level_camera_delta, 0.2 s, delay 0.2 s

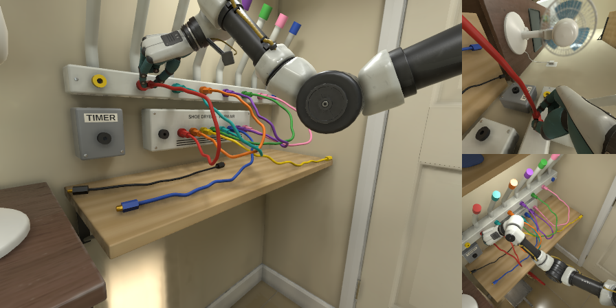R -199 -53 565, -53 67 52, -70 0 -72, 3, tips 14 35 124, 16 60 125, 7 45 63, -10 43 56, -22 42 51. Base. Camera 979, 1 20 98, 100 -3 0

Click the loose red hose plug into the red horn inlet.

R492499508500501500497t508536482i507466482m500499501r500500500l500500500 B500500500
